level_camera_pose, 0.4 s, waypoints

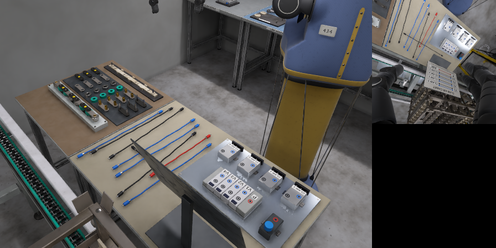R -25 359 1020, 7 98 -21, 94 -14 -30, 131, tips 0 -78 177, 15 76 178, -15 76 178. Base. Camera 1087, 1 65 76, 100 -2 0
R494590505507598479594486470131t500500500i500500500m500500500 B500500500

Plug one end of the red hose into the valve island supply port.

R486612507512591461593476472101t500511500i500480500m500480500
